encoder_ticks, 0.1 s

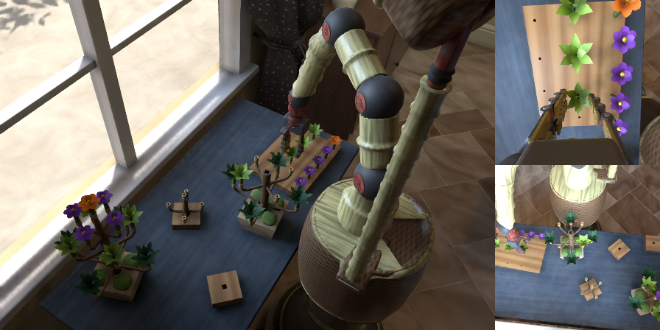R joints 36 24 38 98 0 19 56, 428 -287 101, 0 0 -100, -100 3 0, 46. Torso joints 252. Base. Camera -83 839 1390, 36 -56 -75, -82 -56 3
2456,2318,2482,3168,2048,2267,2683,46,252,0,0,2048

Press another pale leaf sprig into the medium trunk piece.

2454,2270,2467,3196,2049,2303,2680,42,252,0,0,2048
